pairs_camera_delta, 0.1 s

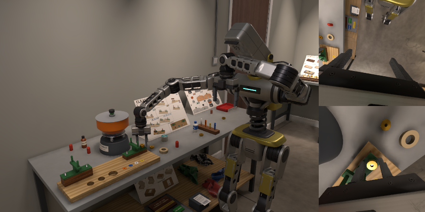R -105 233 1537, 3 95 31, 99 -6 8, 39. L 327 -24 1267, 3 95 31, 66 22 -71, 110. Base. Camera 773, -3 -95 -31

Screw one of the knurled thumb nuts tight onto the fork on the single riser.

R: rotation rx=-0.8 ry=-26.1 rz=-8.5 | L: position x=+0 y=+0 z=+0 | base forward=+0 left=+0 turn_left=+0.0
